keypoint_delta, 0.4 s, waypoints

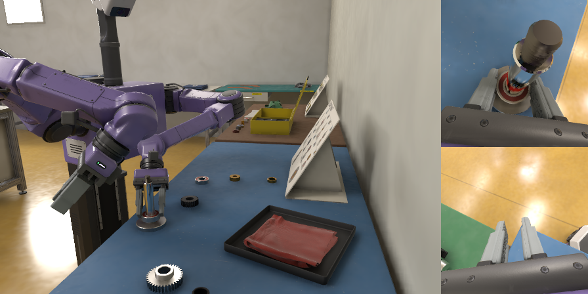R -301 264 593, -66 71 -24, -34 0 94, 24. L -204 425 876, 5 70 -71, -100 0 -7, 51. Base. Camera 466, -1 27 96, 100 2 0

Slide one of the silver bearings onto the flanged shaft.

R500500500 L500501499474500500526501504 B500500500
